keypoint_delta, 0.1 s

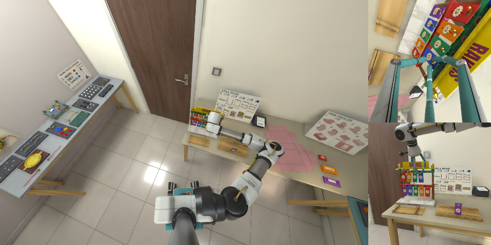R 240 928 596, 14 86 48, 24 -50 83, 18, tips 0 -16 199, 14 8 200, -13 8 199. Base. Camera 1196, 0 85 53, 100 0 0

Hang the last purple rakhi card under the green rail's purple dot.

R502500504498503496500499503t500500500i500500500m500500500
